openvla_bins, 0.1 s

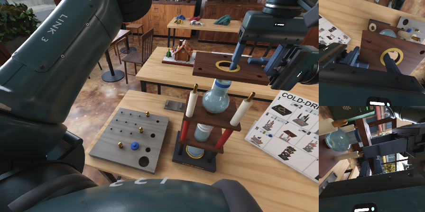R 261 -117 366, -97 -18 18, 0 -71 -70, 12. L 238 -98 341, 0 71 70, -96 -19 19, 71. Base. Head 27 45. Camera 1358, 0 -71 -70

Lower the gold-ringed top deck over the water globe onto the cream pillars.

128 128 128 128 128 128 16 128 128 128 128 128 128 185 128 128 128 128 128
